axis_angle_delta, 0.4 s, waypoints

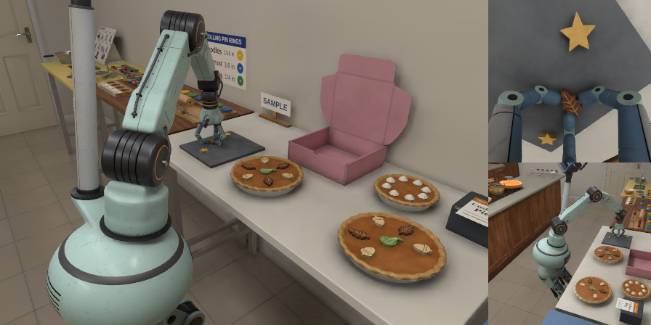R 408 378 10, 1 1 -100, -19 98 1, 30, tips 0 -23 131, 20 11 131, -20 11 131. Base. Camera -281 -710 564, 55 71 -45, 79 -62 -1

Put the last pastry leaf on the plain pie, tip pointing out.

position: 0.0 0.0 1.4; rotation: -0.73 0.25 -0.63 0.8; gripper: 1.5; thumb: 0.0 0.2 -0.1; index: -0.3 -0.2 -0.1; middle: 0.3 -0.1 -0.1
base: 0.0 0.0 0.0
